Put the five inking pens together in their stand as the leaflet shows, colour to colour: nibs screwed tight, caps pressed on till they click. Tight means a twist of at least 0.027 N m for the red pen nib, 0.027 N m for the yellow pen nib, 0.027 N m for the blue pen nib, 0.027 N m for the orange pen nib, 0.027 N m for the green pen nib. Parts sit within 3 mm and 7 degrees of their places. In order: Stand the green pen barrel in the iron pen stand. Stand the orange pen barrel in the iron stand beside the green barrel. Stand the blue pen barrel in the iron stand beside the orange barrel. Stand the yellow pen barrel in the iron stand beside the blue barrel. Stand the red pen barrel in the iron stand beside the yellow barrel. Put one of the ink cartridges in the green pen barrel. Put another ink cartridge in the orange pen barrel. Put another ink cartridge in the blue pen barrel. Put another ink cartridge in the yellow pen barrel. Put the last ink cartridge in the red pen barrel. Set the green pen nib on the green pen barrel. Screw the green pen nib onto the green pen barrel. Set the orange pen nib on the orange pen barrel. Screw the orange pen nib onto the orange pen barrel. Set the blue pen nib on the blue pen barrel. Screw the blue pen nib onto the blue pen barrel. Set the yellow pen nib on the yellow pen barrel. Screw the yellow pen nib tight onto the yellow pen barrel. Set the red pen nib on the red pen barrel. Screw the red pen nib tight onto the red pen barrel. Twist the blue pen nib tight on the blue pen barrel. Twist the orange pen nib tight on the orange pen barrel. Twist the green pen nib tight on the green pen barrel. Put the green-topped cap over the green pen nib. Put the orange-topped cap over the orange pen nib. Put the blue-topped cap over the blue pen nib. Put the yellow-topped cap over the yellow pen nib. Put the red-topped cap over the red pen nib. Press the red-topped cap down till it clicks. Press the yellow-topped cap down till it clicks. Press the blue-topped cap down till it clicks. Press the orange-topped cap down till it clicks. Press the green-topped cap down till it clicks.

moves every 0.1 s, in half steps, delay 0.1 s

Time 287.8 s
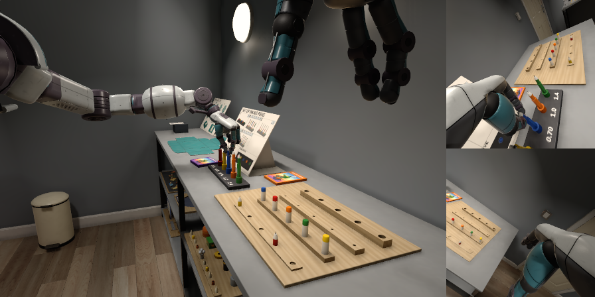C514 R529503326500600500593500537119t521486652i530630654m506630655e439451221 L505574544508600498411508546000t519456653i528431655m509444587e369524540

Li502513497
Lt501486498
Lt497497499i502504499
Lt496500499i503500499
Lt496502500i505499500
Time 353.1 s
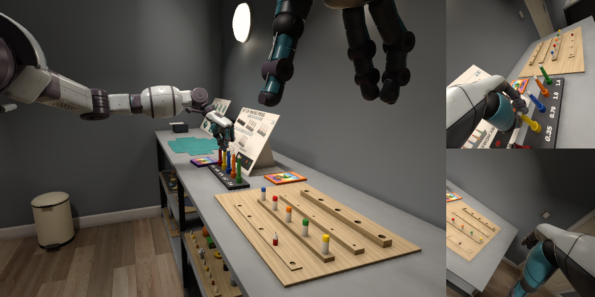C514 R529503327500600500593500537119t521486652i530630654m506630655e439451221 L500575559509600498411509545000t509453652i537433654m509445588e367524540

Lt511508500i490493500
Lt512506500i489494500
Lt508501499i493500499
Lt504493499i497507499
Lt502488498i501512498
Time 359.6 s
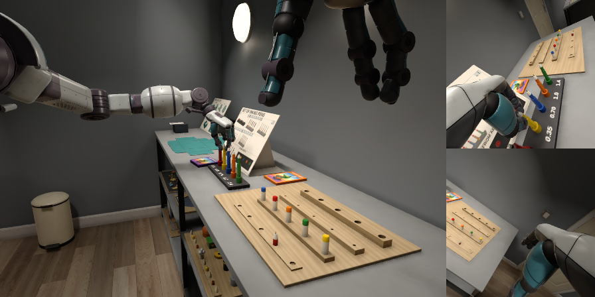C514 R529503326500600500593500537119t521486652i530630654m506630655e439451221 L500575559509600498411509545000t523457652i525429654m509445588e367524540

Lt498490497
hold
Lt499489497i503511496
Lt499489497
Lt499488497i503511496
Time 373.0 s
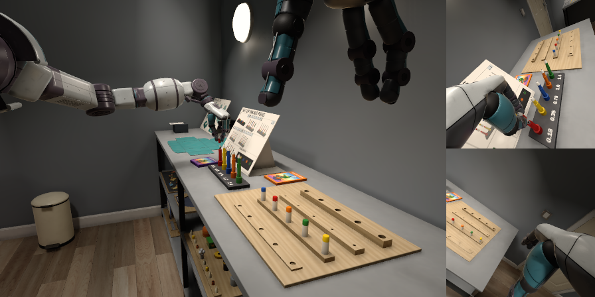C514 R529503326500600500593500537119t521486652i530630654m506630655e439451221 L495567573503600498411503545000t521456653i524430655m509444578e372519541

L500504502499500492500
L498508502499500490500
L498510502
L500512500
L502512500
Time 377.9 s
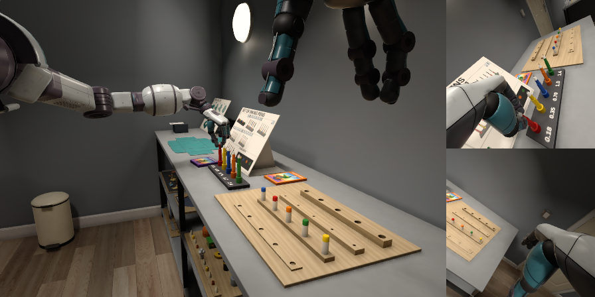C514 R529503326500600500593500537119t521486652i530630654m506630655e439451221 L495574573507600498411508545000t522457653i524430656m509444587e370522541

Lt498489497i502511496
Lt499488497i503511496
Lt500487497
Lt500487497i504512496
Lt500486498i503512497
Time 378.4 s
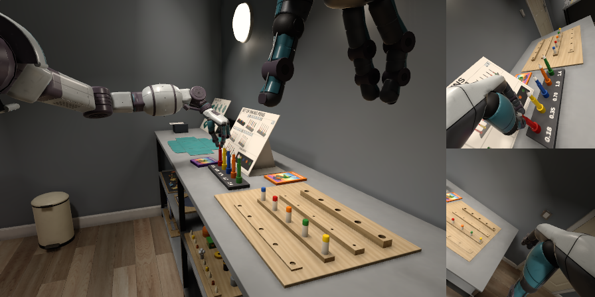C514 R528503326500600500593500537119t521486652i530630654m506630655e439451221 L495574573507600498411508545000t517456653i527431656m509444587e369522541

Li502513497
Lt503487498i501512497
Lt498498500i502502500
Lt497500500i504499500
Lt495501500i504498500
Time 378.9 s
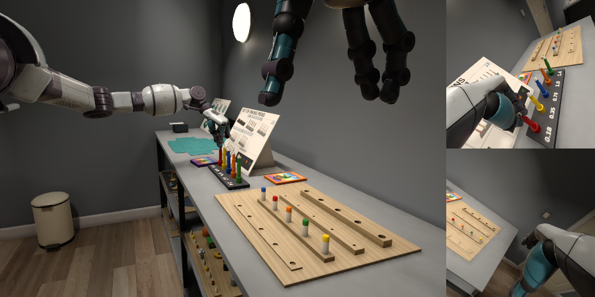C514 R528503326500600500593500537119t521486652i530630654m506630655e439451221 L495574573507600498411508545000t511452654i533435656m509444587e369522541

Lt498503500i503496500
Lt503506500i497493500
L500500500t510508500i492492500
Lt512507500i488494500
Lt510502499i492498499
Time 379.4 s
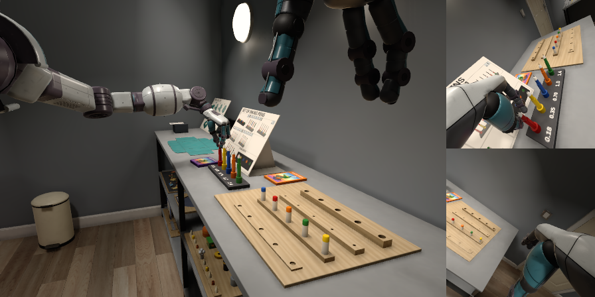C514 R529503326500600500593500537119t521486652i530630654m506630655e439451221 L495574573507600498411508545002t515458654i530427656m509444587e370522541

Lt505495499i496505499
Lt503489498i501511498
Lt502488498i502513498
Lt499489497i502512497
Lt498489497
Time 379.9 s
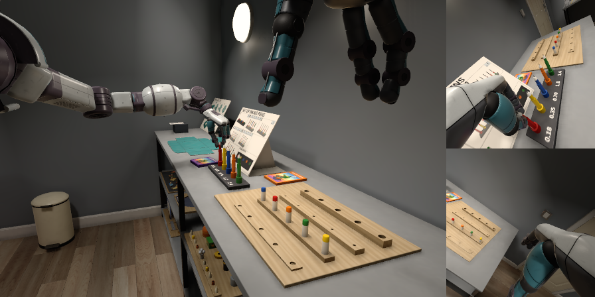C514 R529503326500600500593500537119t521486652i530630654m506630655e439451221 L495574573507600498411508545000t522457653i525430656m509444587e370522541

Li503512496
Lt499488497
Lt499487497i503512496
Lt500486497i503512496
Lt501486498i503512497
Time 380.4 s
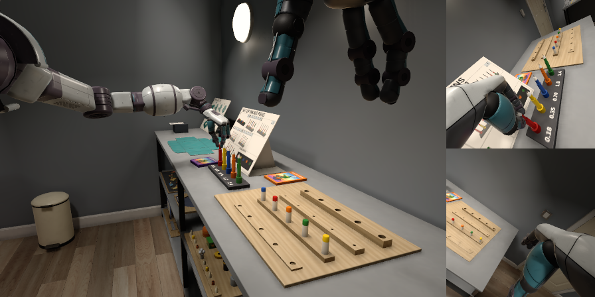C514 R529503326500600500593500537119t521486652i530630654m506630655e439451221 L495574573507600498411508545000t516455653i528431656m509444587e370522541

Lt502486498i502512497
Li500512497
Lt497499500i503501500
Lt495502500i505498500
Lt496502500i504497500
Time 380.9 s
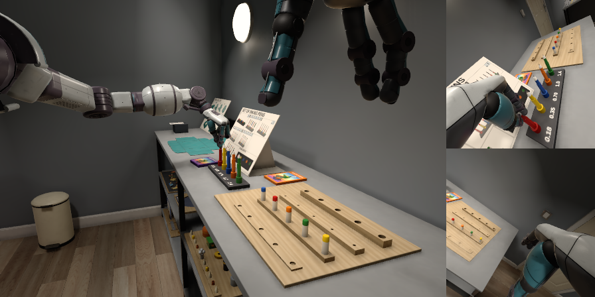C514 R528503326500600500593500537119t521486652i530630654m506630655e439451221 L495574573507600498411508545000t510452653i533436655m509444587e370522541

Lt501505499i500492500
Lt508507500i495489501
Lt512508500i490490500
Lt511504500i491495500
Lt507498499i495502499
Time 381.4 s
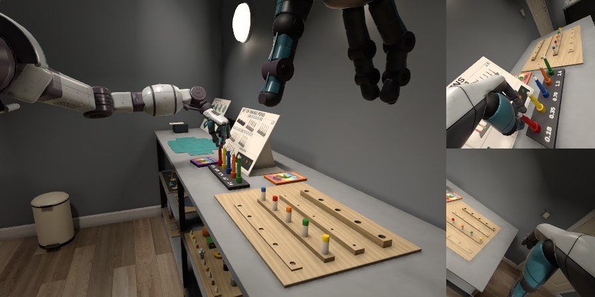C514 R529503326500600500593500537119t521486652i530630654m506630655e439451221 L495574573507600498411508545004t518460653i527427656m509444587e370522541

Lt503492498i499509498
Lt502488497i501512497
Lt499488498i502512497
hold
Lt498489498
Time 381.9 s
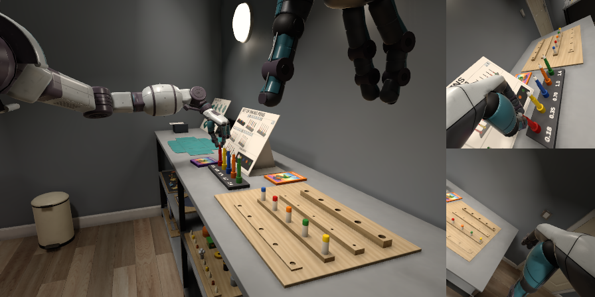C514 R529503326500600500593500537119t521486652i530630654m506630655e439451221 L495574573507600498411508545000t521457653i525430655m509444587e370522541

Lt499488497i503512496
Li504512496
Lt500487497
Li503513497
Lt501487498
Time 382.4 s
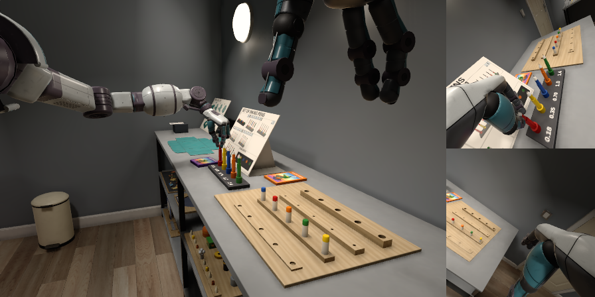C514 R529503327500600500593500537119t521486652i530630654m506630655e439451221 L495574573507600498411508545000t515454653i529432655m509444587e370522541

Lt503487498i501512497
Lt497498500i502501500
Lt496500500i504499500
Lt495502500i504498500
L500502500t499503500i502496500
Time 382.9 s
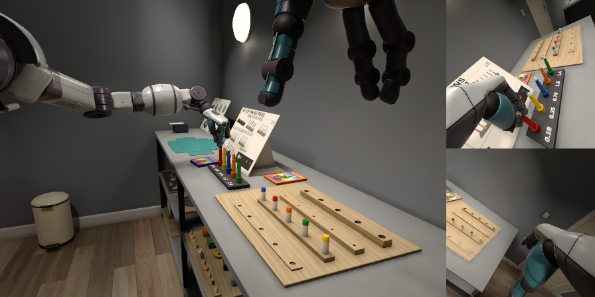C514 R528503326500600500593500537119t521486652i530630654m506630655e439451221 L495574573507600498411508545000t510452653i535435656m509444587e370522541

Lt505506500i496493500
Lt510508500i490492500
Lt512507500i489494500
Lt509502499i493499499
Lt505494499i498506499
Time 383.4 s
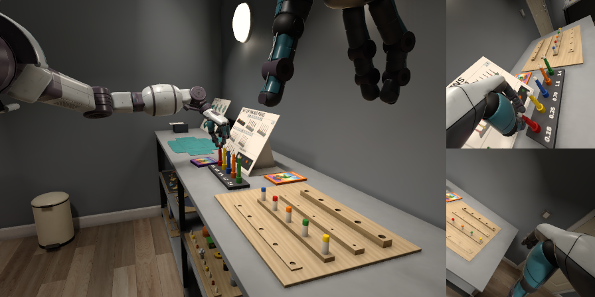C514 R528503326500600500593500537119t521486652i530630654m506630655e439451221 L495574573507600498411508545005t520460653i526426655m509444587e369522541

Lt502488498i501512498
Lt501487498i501512498
Lt498489498i501512497
Lt498489497i502512496
Lt498489497i503512496
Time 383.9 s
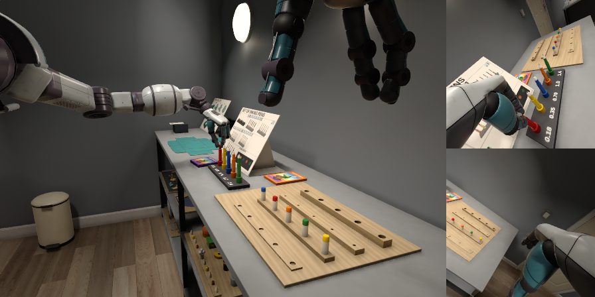C514 R528503326500600500593500537119t521486652i530630654m506630655e439451221 L495574573507600498411508545000t521456653i524430656m509444587e369522541

Lt499488497i504512496
Lt499487497i504512496
Lt500486497i504512496
Lt500486498i502512497
Li501512497
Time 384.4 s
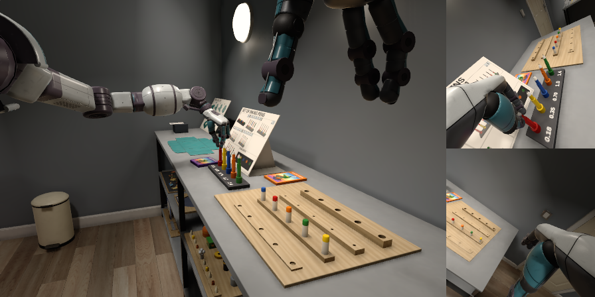C514 R528503326500600500593500537119t521486652i530630654m506630655e439451221 L495574573507600498411508545000t514452653i531434655m509444587e369522541

hold
Lt497500500i503500500
Lt495502500i505497500
Lt497503500i504495500
Lt502506500i499493500
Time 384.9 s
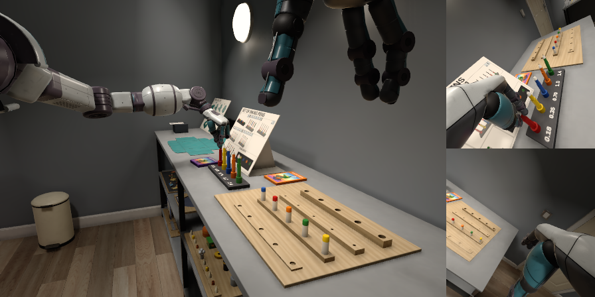C514 R528503326500600500593500537119t521486652i530630654m506630655e439451221 L495574573507600498411508545000t509452653i536435655m509444587e369522541

Lt508508500i492492500
L500500500t512507499i488493500
Lt510504499i491497500
Lt506497499i496504499
Lt503491499i500510499
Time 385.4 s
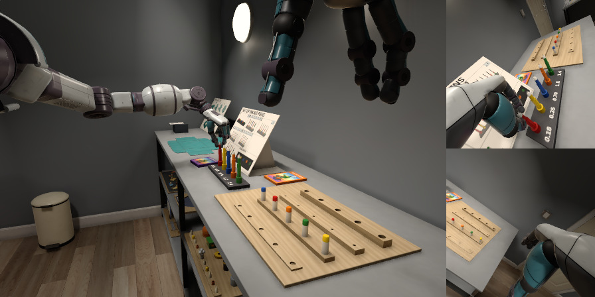C514 R528503326500600500593500537119t521486652i530630654m506630655e439451221 L495575573507600498411508545004t521460653i525426655m509444587e370522541

Lt502487498i501513498
Lt499489497i502512497
Lt499489497
Lt499489497i503512496
Lt499488497i503511496
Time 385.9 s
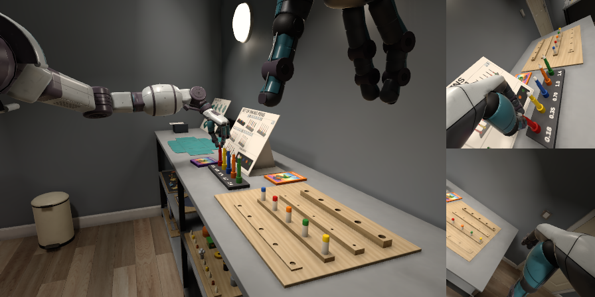C514 R528503326500600500593500537119t521486652i530630654m506630655e439451221 L495574573507600498411508545000t520457653i525431655m509444587e370522541

Lt500487497i504512496
Lt500486498i503512497
Lt501486498i503512497
hold
Lt503488498i500511497
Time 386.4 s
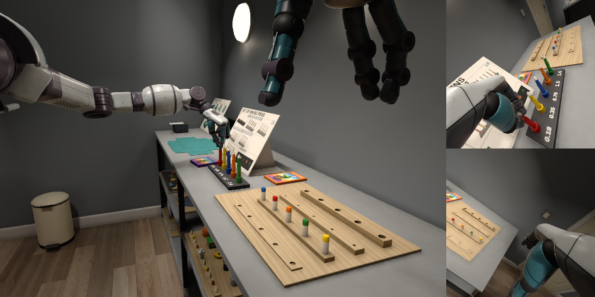C514 R528503326500600500593500537119t521486652i530630654m506630655e439451221 L495574573507600498411508545000t513452653i531434656m509444587e369522541

Lt497499500i502501500
Lt495501500i504499500
Lt496502500i505497500
Lt500504500i501493500
Lt506507500i496489501
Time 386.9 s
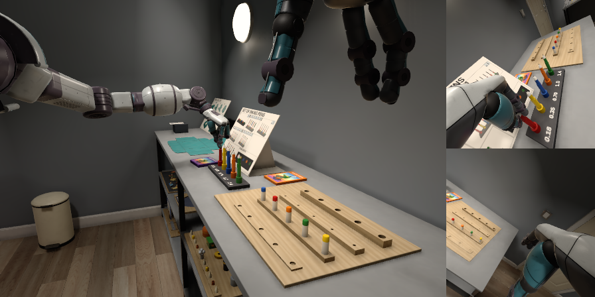C514 R529503326500600500593500537119t521486652i530630654m506630655e439451221 L495575573507600498411508545000t508453653i535438655m509444587e370522541

Lt511507500i490490500
L500500500t512506500i490493500
Lt508500499i494500499
Lt504493498i499508498
Lt502488498i501513498
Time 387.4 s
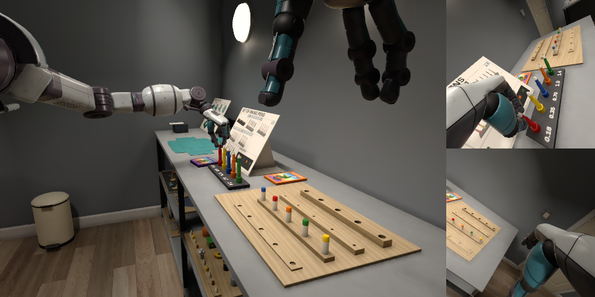C514 R528503326500600500593500537119t521486652i530630654m506630655e439451221 L495575573507600498411508545003t522459653i524427655m509444587e370522541

Lt499488498i502512498
hold
Lt499489497i503511496
Lt499488497i503512496
hold
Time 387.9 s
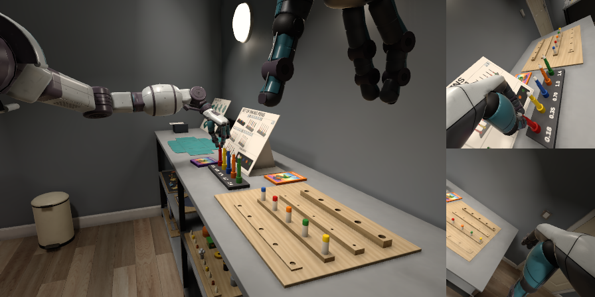C514 R528503326500600500593500537119t521486652i530630654m506630655e439451221 L495574573507600498411508545000t519456653i526431656m509444587e370522541

Lt500487497i503512496
Lt500486498
Li503512497
Lt502487498i501512497
Lt498498500i502502500
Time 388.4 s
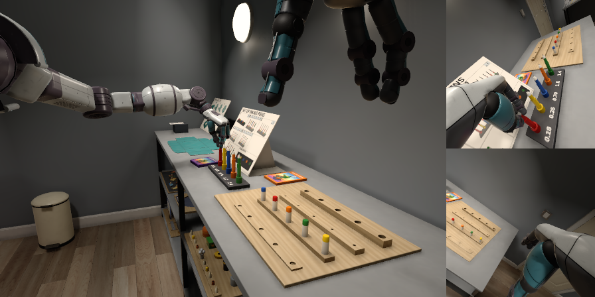C514 R528503326500600500593500537119t521486652i530630654m506630655e439451221 L495574573507600498411508545000t513452653i532434656m509444587e369522541

Lt496501500i503499500
Lt496502500i505498500
Lt498503500i502496500
Lt503506500i497494500
Lt509508500i491493500
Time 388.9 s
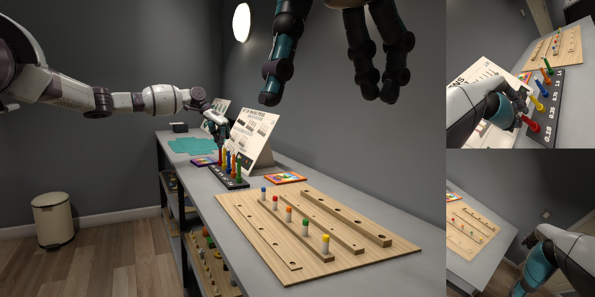C514 R529503327500600500593500537119t521486652i530630654m506630655e439451221 L495575573507600498411508545000t508454653i536433655m509444587e370522541

Lt512507500i489494500
Lt510502500i492498500
Lt506495499i497505499
Lt503489498i501511498
Lt502487497i502513497
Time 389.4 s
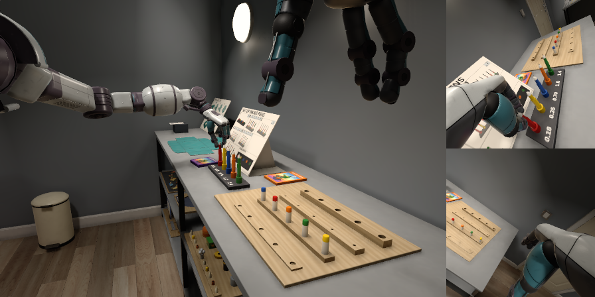C514 R529503326500600500593500537119t521486652i530630654m506630655e439451221 L495575573507600498411508545001t522458653i524429655m509444587e370522541

Lt499489497
Lt498489497
Li502511496
Lt498488497i503512496
Lt499487497i504512496
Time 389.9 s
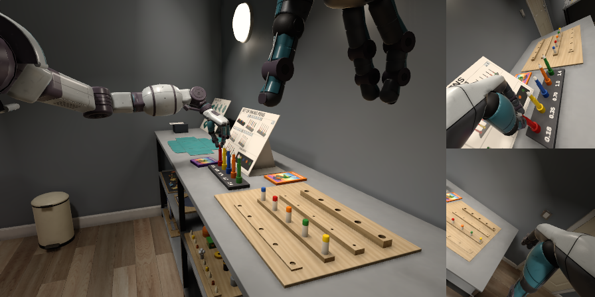C514 R529503326500600500593500537119t521486652i530630654m506630655e439451221 L495575573507600498411508545000t519457653i525431655m509444587e370522541

Lt500486497i504512497
Lt501486498i503512497
Li501512497
Lt503488498i500511497
Lt497499500i503501500
